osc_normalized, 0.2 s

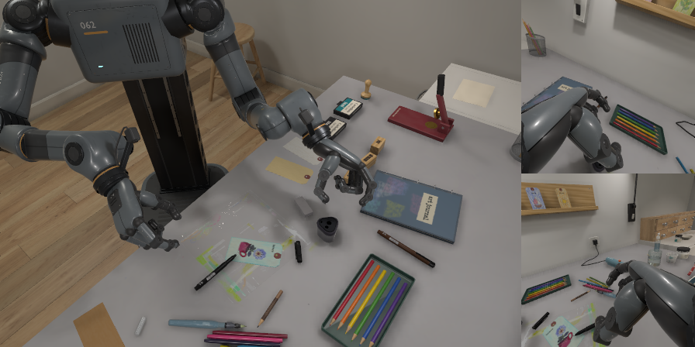R 643 139 142, 10 70 -71, 99 -4 10, 39, tips 17 9 116, 27 84 117, 6 44 75, -13 41 67. L 595 479 117, 77 -19 -61, -14 -98 12, 38, tips 17 -9 116, 27 -84 117, 6 -44 75, -13 -40 67. Camera 1053 288 696, -70 4 -72, 10 99 -5

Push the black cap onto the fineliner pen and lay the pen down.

[0.081, 0.036, -0.116, -0.177, 0.054, 0.085, 0.19, 0.000, 0.000, 0.000, 0.000, 0.000, 0.000, 0.000, 0.000, 0.000, 0.000, 0.000, 0.000, 0.095, -0.149, -0.080, 0.002, 0.205, 0.080, 0.19, 0.000, 0.000, 0.000, 0.000, 0.000, 0.000, 0.000, 0.000, 0.000, 0.000, 0.000, 0.000]
